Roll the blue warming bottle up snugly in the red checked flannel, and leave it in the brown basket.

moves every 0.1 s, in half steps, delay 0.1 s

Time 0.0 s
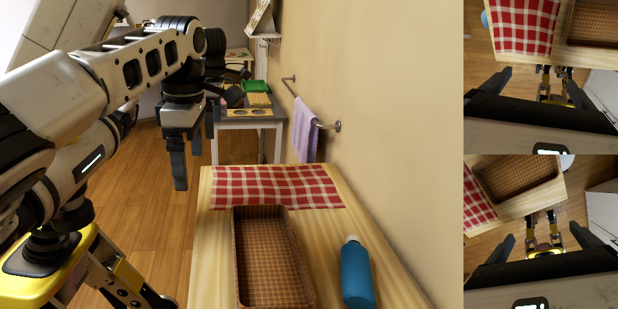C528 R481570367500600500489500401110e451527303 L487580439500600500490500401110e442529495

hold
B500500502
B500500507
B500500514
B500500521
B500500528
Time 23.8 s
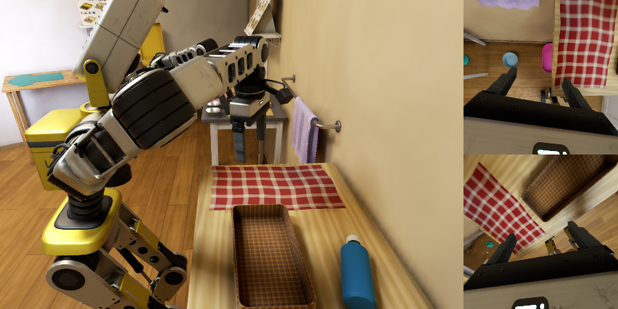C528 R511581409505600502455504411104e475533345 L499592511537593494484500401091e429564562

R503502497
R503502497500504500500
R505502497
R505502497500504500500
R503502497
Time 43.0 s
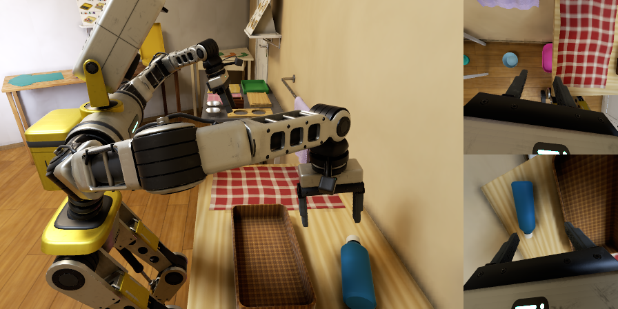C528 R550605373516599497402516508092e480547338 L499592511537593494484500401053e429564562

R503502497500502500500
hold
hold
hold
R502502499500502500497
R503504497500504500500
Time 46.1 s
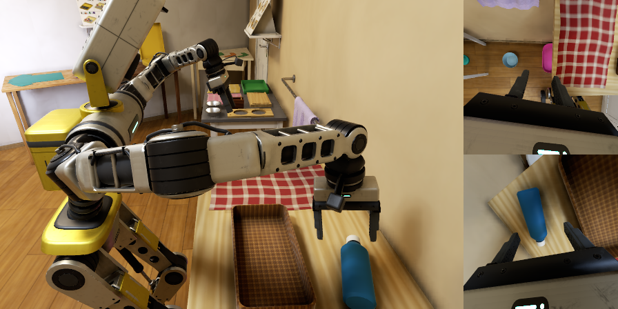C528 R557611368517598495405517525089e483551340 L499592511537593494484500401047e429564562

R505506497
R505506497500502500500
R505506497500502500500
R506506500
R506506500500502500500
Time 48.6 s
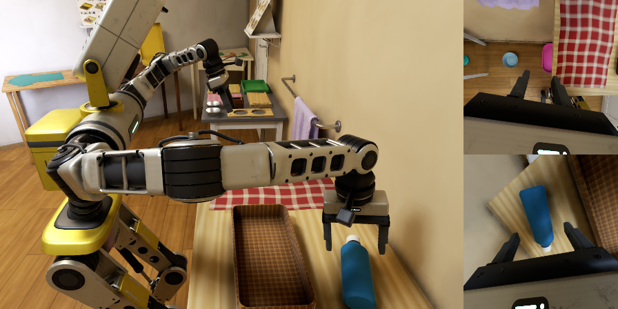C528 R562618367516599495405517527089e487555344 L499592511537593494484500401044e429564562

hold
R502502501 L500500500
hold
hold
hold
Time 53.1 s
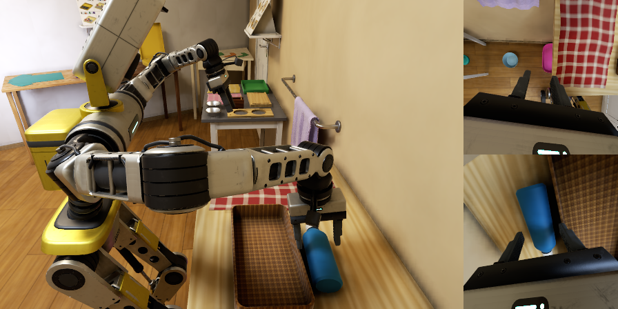C528 R548625377517599500402517505070e482555337 L499591512537593494484500401041e429564562

R507578498e513544499
R502586499500500500460
R504506499
R514476495502500494521
hold
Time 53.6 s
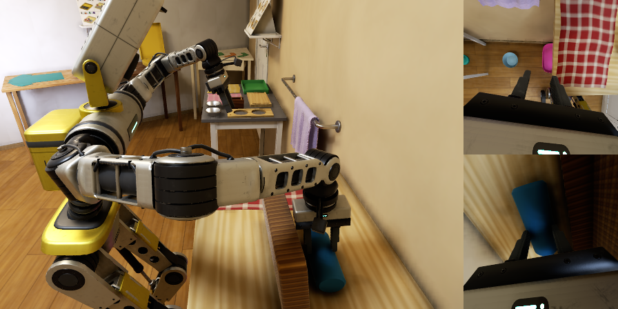C528 R551626378515599500401515505028e484558338 L499592512537593494484500401041e429564562

hold
hold
R501500498
hold
hold
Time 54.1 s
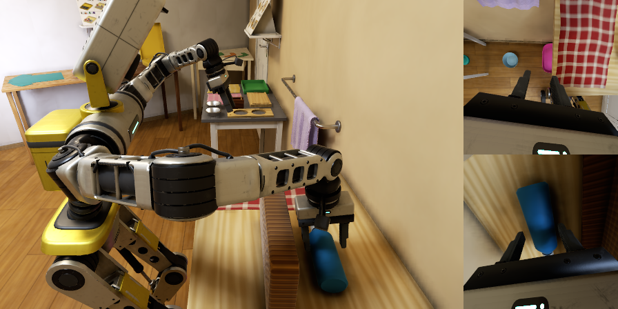C528 R551626377517599500402517505067e483558337 L499592511537593494484500401041e429564562

hold
hold
hold
hold
hold
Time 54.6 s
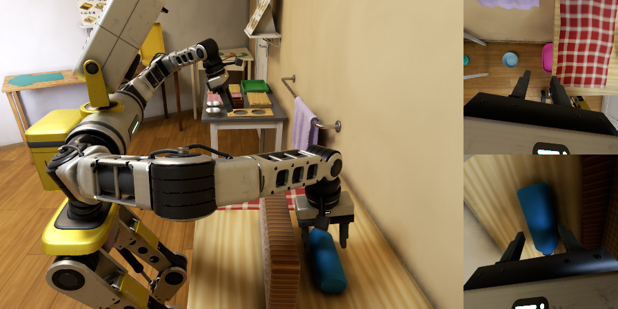C528 R551626377517599500402517505067e483558337 L499592511537593494484500401041e429564562

hold
hold
hold
hold
hold
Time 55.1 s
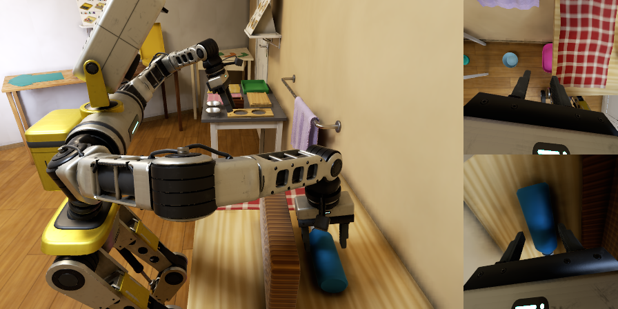C528 R551626377517599500402517505067e483558337 L499592511537593494484500401041e429564562

hold
R499496502e501490502 L500496500e500494500
R499484502e501480502 L500484500e500482500
R500470500e501468502 L500470500e500468500
R500458500e500462500 L500458500e500460500
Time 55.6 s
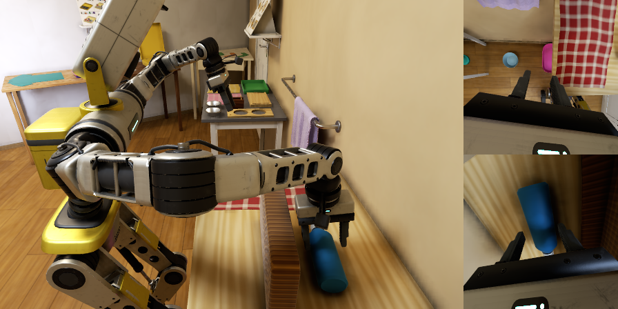C528 R551623378517599500402517505067e483553338 L499589512537593494484500401041e429560562

R500448500e500456500 L500448500e502456499
R500454500e500458500 L500454500e502458501
R501458498e502458501 L500460500e500458500
R501460498e500458500 L500460500e500458500
R500458500e499458502 L500458500e500458500
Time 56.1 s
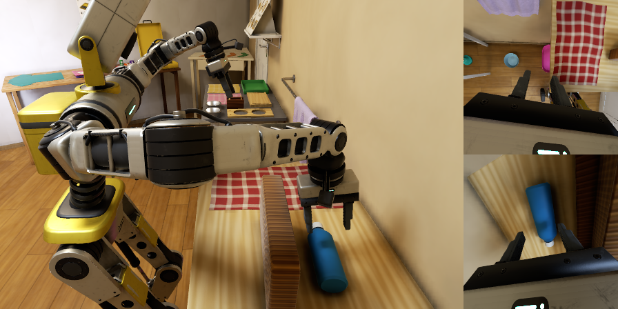C528 R551610377517599500402517505067e483541337 L499576512537593494484500401041e429548562

R500462500e501462502 L500462500e500462500
R500464500e502464501 L500464500e500464500
R500464500e502464501 L500464500e500462500
R500470500e502464501 L500468500e498464501
R500482500e502474501 L500482500e498474501
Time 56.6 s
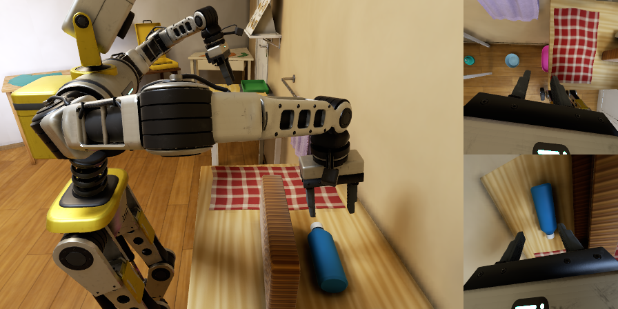C528 R551601377517599500402517505067e483533338 L499566512537593494484500401041e429539562

hold
hold
hold
hold
hold
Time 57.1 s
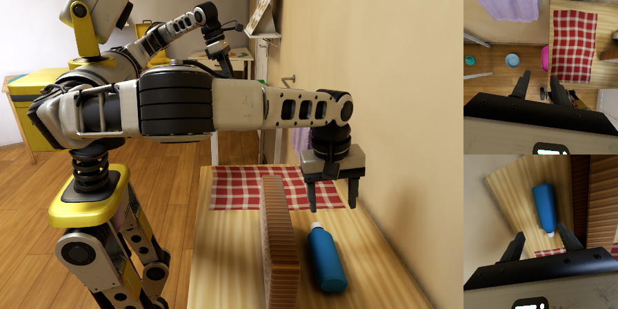C528 R551599377517599500402517505067e483530338 L499564512537593494484500401041e429536562

R491496502491502504495
R484494504483502508500
R478490506477500510500
R472488505470500513504 L500500500
R467486506467502514500
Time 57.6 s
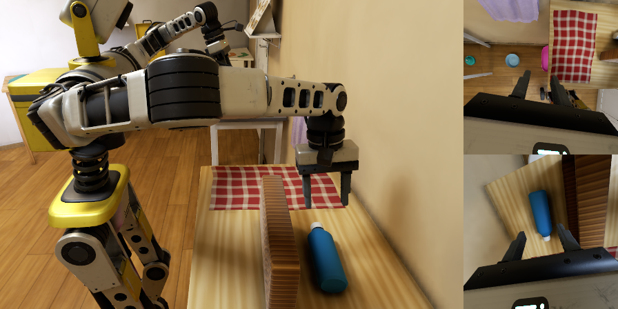C528 R546597378509598483401510503066e486526344 L499564512537593494484500401041e429536562

R465486505467502514521
R455488505470500513500
R443490505472500511500
R430496506483502508500
R429506504493502504500
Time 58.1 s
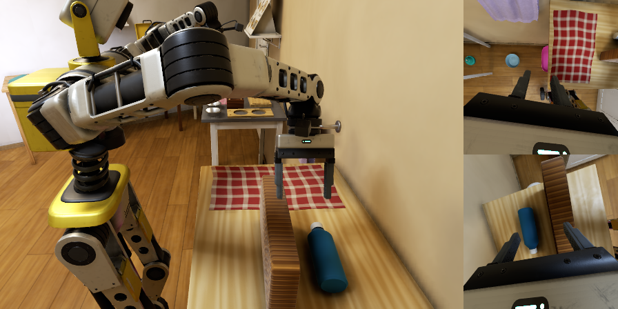C528 R532594380499591458400500503087e488521351 L499564512537593494484500401041e429536562

R442524501498500501500
R460536502500500500503e499522479
R481546501
R496548501
R500542500
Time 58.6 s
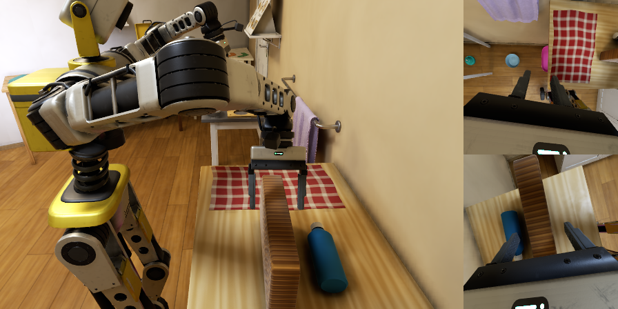C528 R523604380499590457400500504090e488525348 L499564511537593494484500401041e429536562

R500532500
R500516500
hold
hold
R500500500500500500495
hold
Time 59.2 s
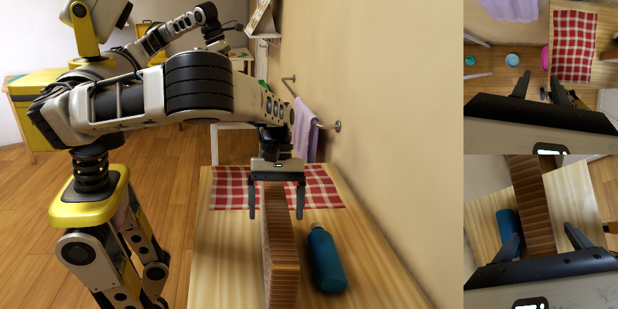C528 R523608380498590457400500504090e489528348 L499564512537593494484500401041e429536562

R500500500500500500495
hold
R500500500500500500495
hold
R500500500500500500495
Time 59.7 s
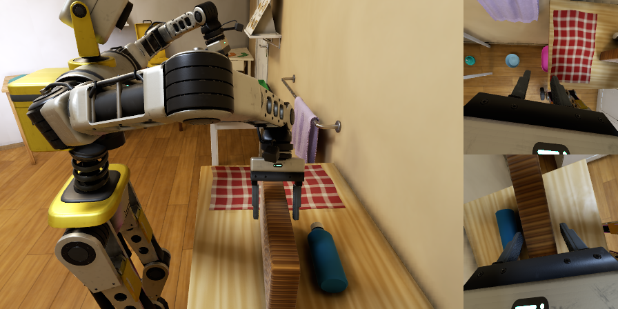C528 R523608380499590457400500504075e489528348 L499564512537593494484500401041e429536562

hold
R500500500500500500495
hold
R500500500500500500495
hold
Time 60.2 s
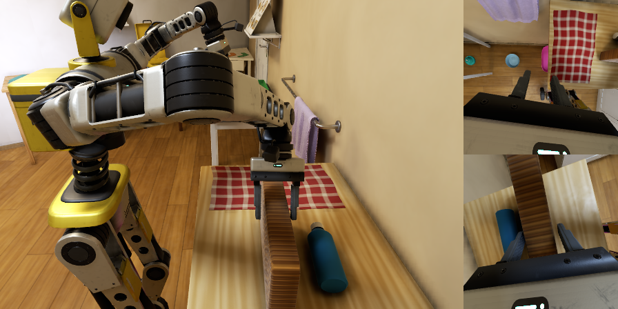C528 R523608380499590457400500504060e489528348 L499564512537593494484500401041e429536562

R500500500500500500495
hold
R500500500500500500495
hold
R500500500502500501495
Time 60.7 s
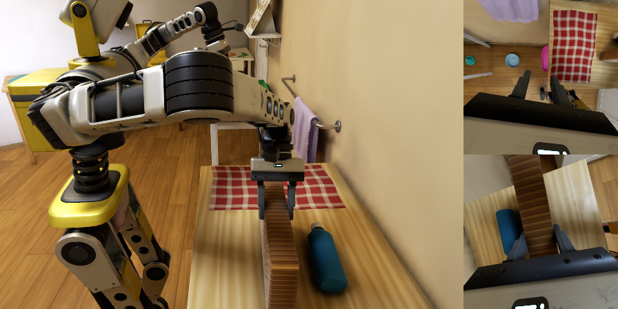C528 R523608380499590457400500504050e489528348 L499564512537593494484500401041e429536562

hold
hold
hold
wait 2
R498492501498500491500
R496484501498500483500
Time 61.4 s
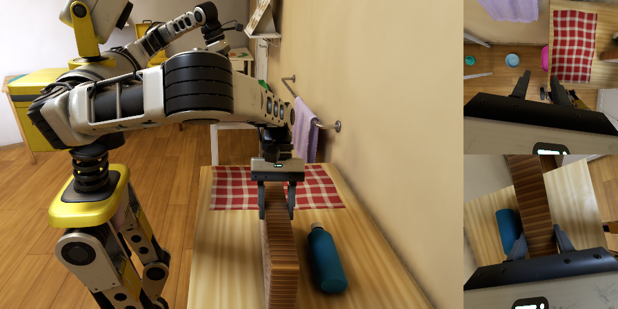C528 R523608380499591458400501504050e489528348 L499564512537593494484500401041e429536562

R494482500500500477500e487492480
R492486500500500471500e486504474
R492494500498500468500
R492500500498500470500
R492504500498500470500
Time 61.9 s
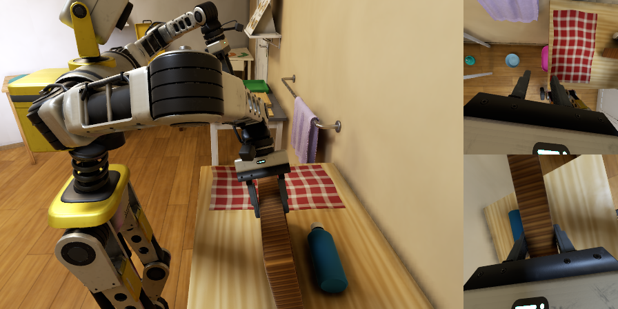C528 R521605380523587457404527503050e486526343 L499564511537593494484500401041e429536562

R492506500498500468500e502516494
R492510500498500468500e505528491
R492514500498500468500
R489518501498500468500
R485520502500500471500
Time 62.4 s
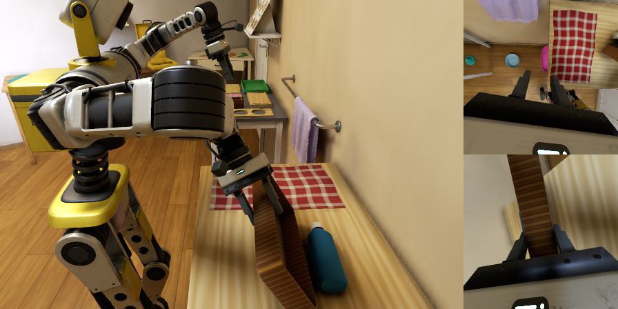C528 R519608380548575455416555503050e486531342 L499564511537593494484500401041e429536562

R483522502500500475500
R485518500499500479500
R491510502499500487500
hold
hold
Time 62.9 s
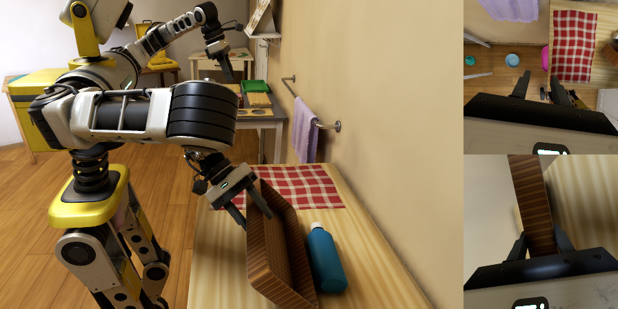C528 R515613381562565456428570503050e490536346 L499564512537593494484500401041e429536562

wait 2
R498506499500500500525
R494512498500500500526
R484526500
R477536500
R475542500
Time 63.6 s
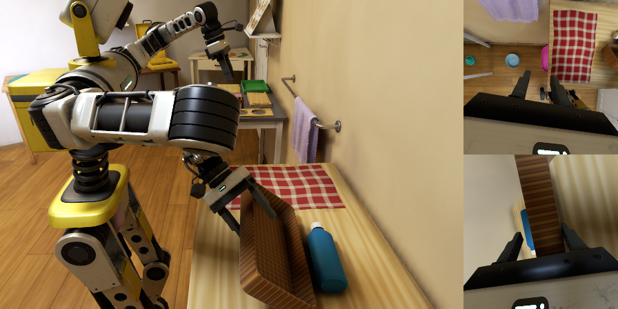C528 R513616381562565456428570503076e491539347 L499564511537593494484500401041e429536562

R479542501
R483540502
R485536500
R483528502
R479520501
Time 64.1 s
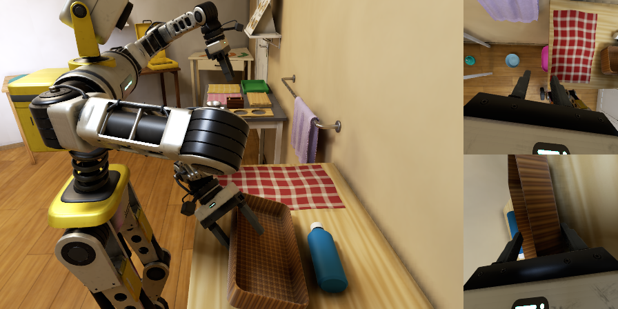C528 R508627381562565455428570503076e493548350 L499564512537593494484500401041e429536562

R477510500
R477502500
R477498502499500502500
R479494501501498504500
R485480502509496513500
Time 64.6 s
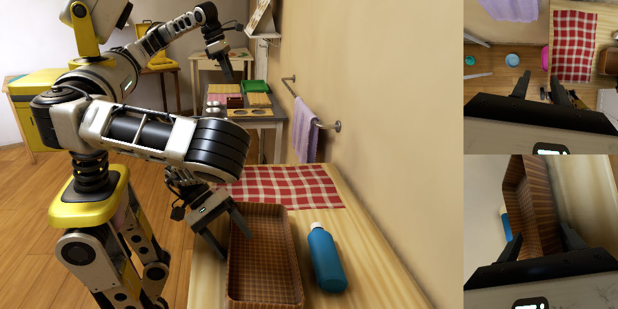C528 R501629381561566456428569502076e494552352 L499564512537593494484500401041e429536562

R491462504517494523500e475436448
R495452505519492528500e458434426
R498452506521490529503e439460411
R516458502522490527500e428486406
R538466496520492526506e432492422
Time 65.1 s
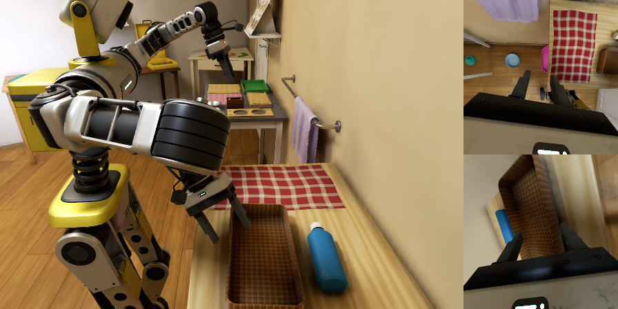C528 R499619382549582470415552506076e485540336 L499564512537593494484500401041e429536562

R567480491519492524500
R588490488517492521504
R595496486515492521500
R597498487513492520500
R596506489512494516500
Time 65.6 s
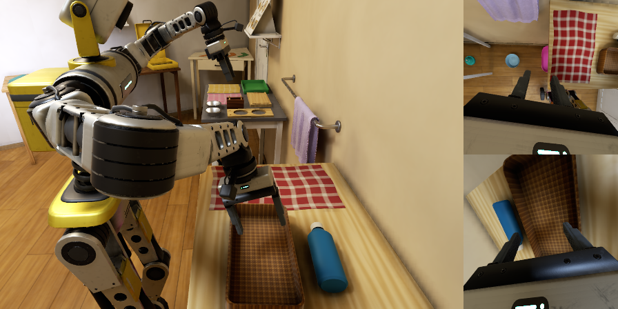C528 R518614380530595488405531507086e474539324 L499564512537593494484500401041e429536562

R597512493511496513500
R595516494508496510500
R586518496505496505500e540512544
R561514498501498502500e528506534
R533510499
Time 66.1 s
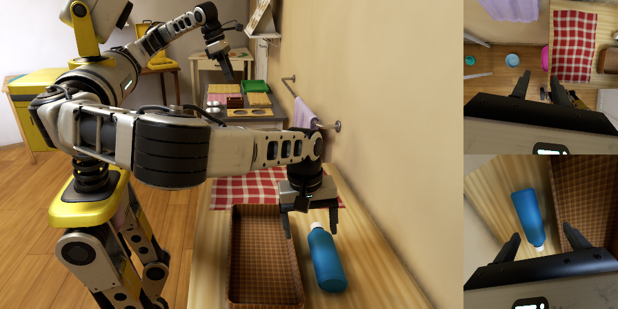C528 R544617378518598499402518505086e483541333 L499564512537593494484500401041e429536562

R517506498500500500500
hold
hold
R500500500
hold
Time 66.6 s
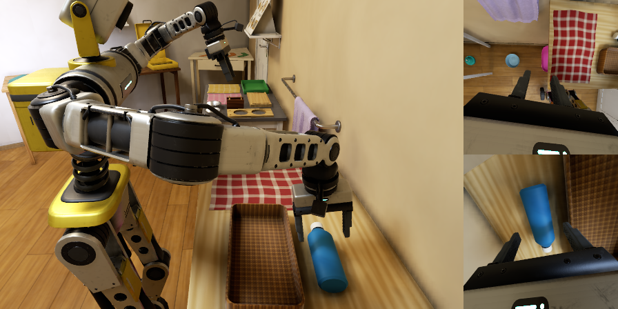C528 R549619377517598499402517505086e485542336 L499564512537593494484500401041e429536562

hold
R504510499500500506500
R508522500501500513496
R510540501500500515500
R508554500501500513500
R506560500
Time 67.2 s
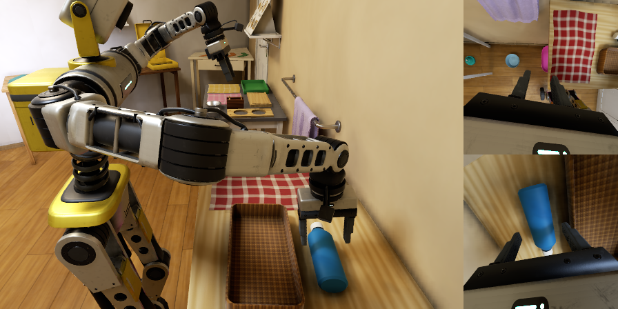C528 R551624377510600499401510505082e488546340 L499564512537593494484500401041e429536562

R504558499
R502544501500500500500
R502528501
R502514501
hold
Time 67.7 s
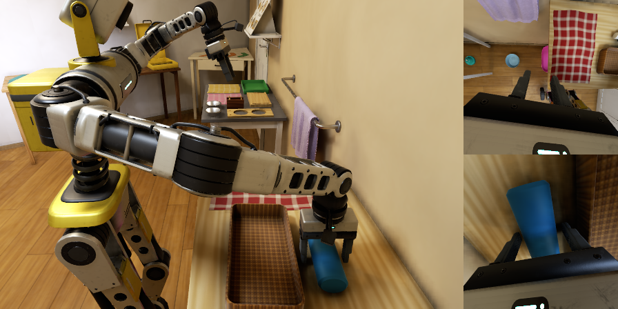C528 R552637377507600499400507505082e491553345 L499564512537593494484500401041e429536562

hold
R501498498500500500460
R501498498500500500460
R500500500500500500460
R500500500500500500490
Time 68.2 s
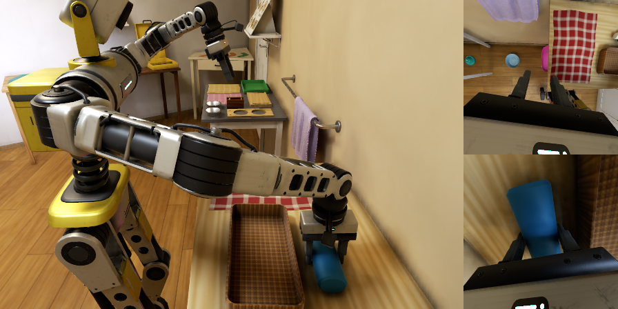C528 R552637377507600499400507505059e491554345 L499564512537593494484500401041e429536562

R500500500500500500490
R500500500500500500490
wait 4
R498488501
R496470501
R496440501
R492418506
R487414525
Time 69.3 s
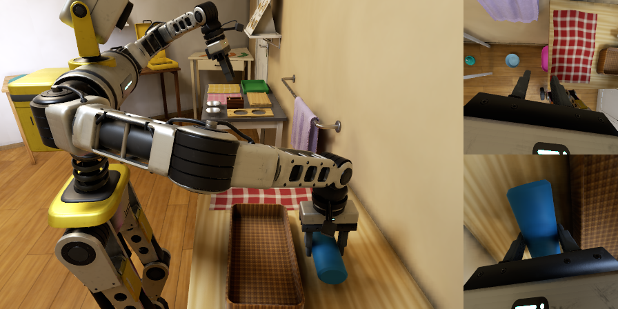C528 R551629377507600499400507505059e490550343 L499564511537593494484500401041e429536562

R483428549e504458509
R482458574500498500500e512470526
R483484593500496500500e522488543
R484500599e527498555
R484506599500498500500e525498561
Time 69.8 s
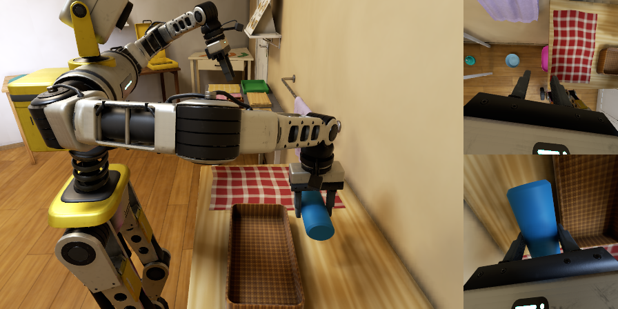C528 R546616399507600499400507504059e493542350 L499564511537593494484500401041e429536562

R484506599500496500500
R484504597
R484504597502498501500
R484506597502496501500
R484506599
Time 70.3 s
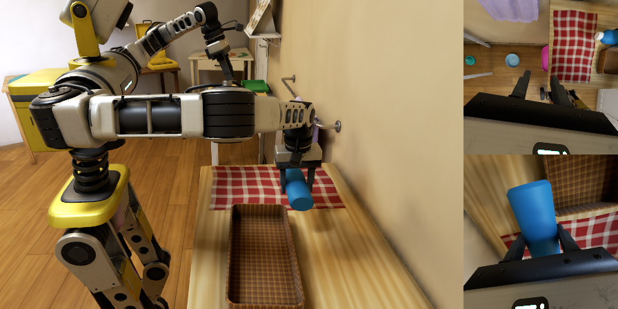C528 R542618423506600500400506501059e498543365 L499564511537593494484500401041e429536562

R484506599501498498500
R484506597501498498500
R486512591500496500500
R492530577
R499548558
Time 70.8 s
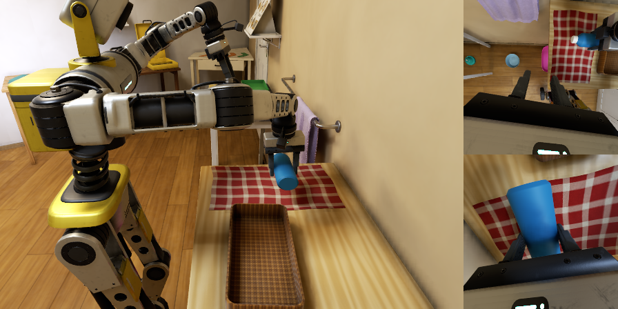C528 R538623451506600500400506498059e498549392 L499564512537593494484500401041e429536562

R506558531
R510556509
R507542498
R502524499
R500510500
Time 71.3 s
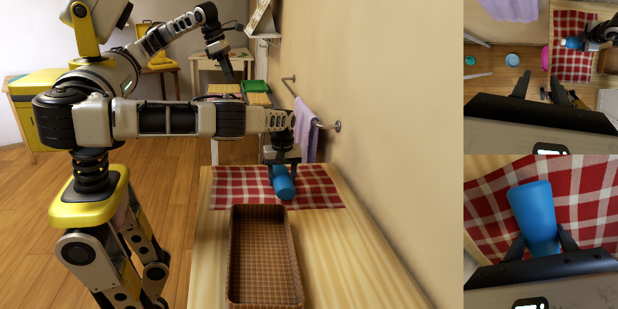C528 R539636455506600500400506498059e495559400 L499564511537593494484500401041e429536562

R500504500
hold
hold
R500500500500500500521
hold
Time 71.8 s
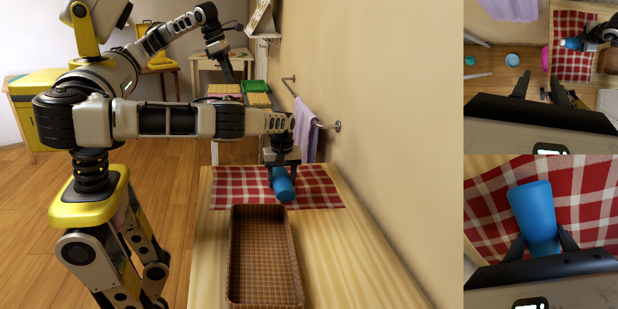C528 R539637456506600500400506498076e495559400 L499564512537593494484500401041e429536562

hold
hold
R498498499
R498488499 L504504499
R499472498 L509508498501500498497
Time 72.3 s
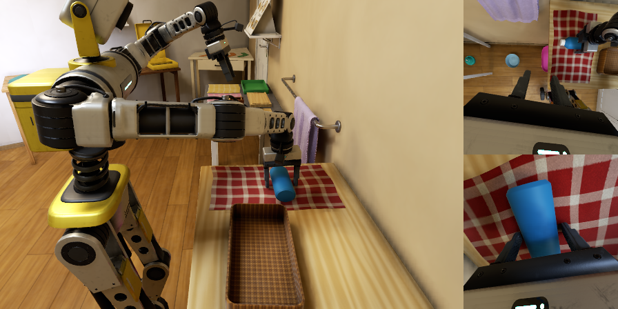C528 R539637456506600500400506498080e495559400 L499564512537593494484500401041e429536562

R498448499 L518516496501502498500
R496430499500498500497 L526522495499504498500
R503436495497488497500 L535528493
R511456490493478494500 L542536491499504496500
R518480488492472492500 L548540490499504496500
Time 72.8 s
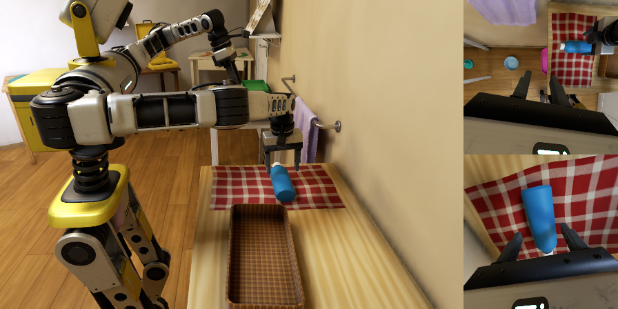C528 R540621454509600499401509489077e497549396 L507572510539592492481500402038e433537561

R522496487492468490496 L548540490499504496500
R522502487492468490500 L548540492500504494497
R523502485490468489497 L548540492500504494500
R522500487490466489500 L548540490497504495500
R522500487490466491500 L548540490497504495500e530500487
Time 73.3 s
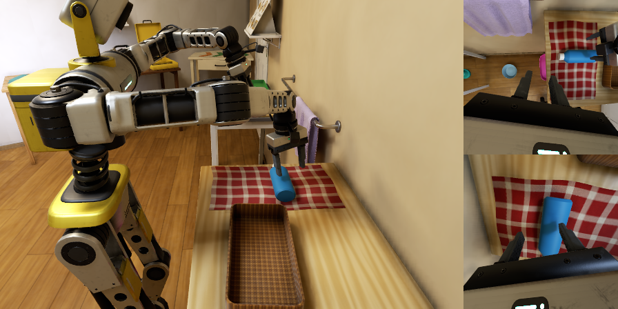C528 R545621451519598495409516461070e497548395 L519582508542590490478500402035e440538559

R524502488490468491500 L548540490499504496500
R524502488492468490495 L548538490499504496500
R522500487492468490500 L549540488499504496500
R522500487492468490497 L549540486500504494497
R522500487490468489500 L547538486500504494500
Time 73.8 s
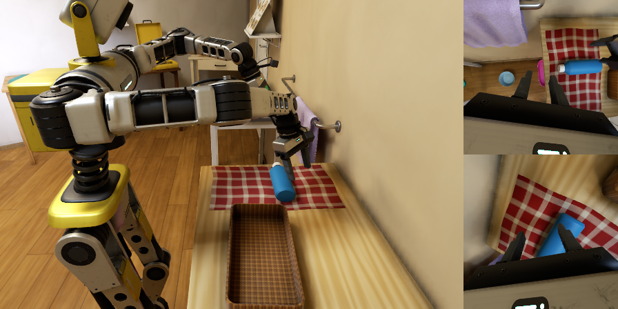C528 R552621447531595495430519431062e498547392 L535594504546588487474500404035e452541554

R524500488490468489500 L548538484499504496500
R523500490492468492500 L548538482497502495500
R522502489492466492495e501492488 L547536479497502495503
R522502489490466489500 L547534478500502494500
R522500489490468489500 L546534477500502494500
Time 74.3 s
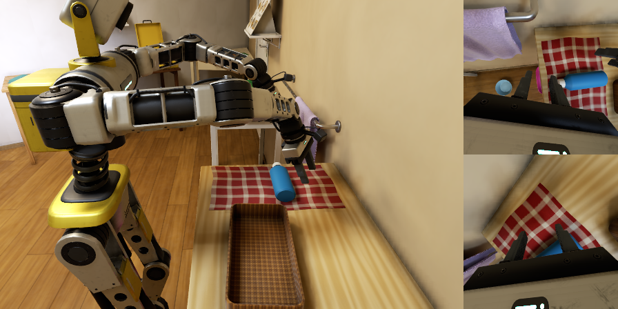C528 R558621444542591499458518411057e498546388 L548605499549586485471500404035e462545547

R522500489492468490500 L546534475499500496500e535512468
R522500489492468490495 L547532471499500496504e539514463
R522500489492468490500 L546532469497500495500e537518462
R522500489492468490500 L546532469498500493503
R521500491490468491500 L546532469500500494500
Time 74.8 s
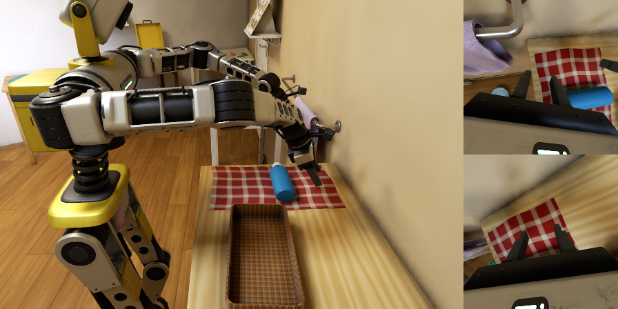C528 R564621441550587506489513401052e499545383 L561614491553583483470500404042e472550537

R522500489490468491495 L546532469499500496500
R522502489492468490500 L545534473499500496500
R523504490492466490500 L543538478499500496500
R527510491492466490500 L539542486
R531518492492470490497 L535544493
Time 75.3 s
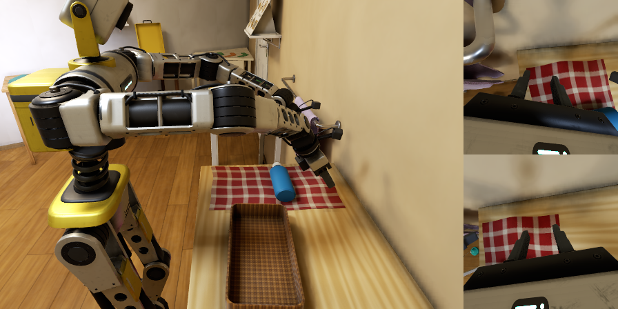C528 R571622439554582516522504403047e499547379 L573625484556581483470500405042e480559524

R535536493493478494500 L528540497
R540550498497488497500 L521532499
R531544502499494498500 L514522502
R518528501 L508514500
R508512500 L504504499
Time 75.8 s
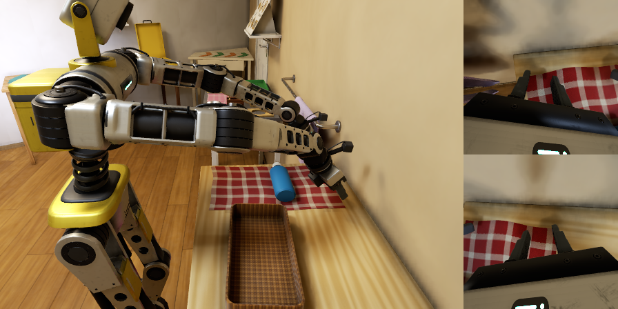C528 R579632438555581519533500406044e498559384 L578633484556581483470500405042e483566515

R504506499
L502500501
hold
hold
hold
R500506500500502500500 L498506499
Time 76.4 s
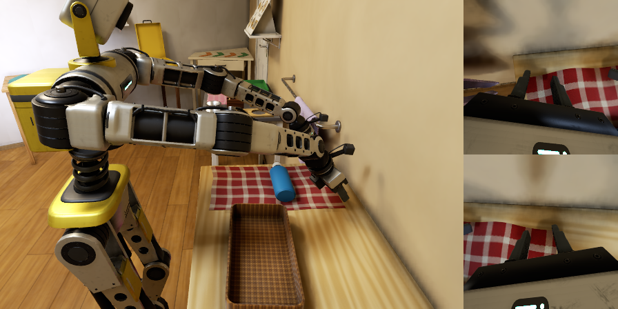C528 R580633438555581519533500406044e498560385 L579633484556581483470500405042e483566515

R502514501 L499514498
R502522501 L499522498499500498500
R502524501 L499524498
R500520500500502500500 L498522499
R499514502500502500485 L501514496500500500487
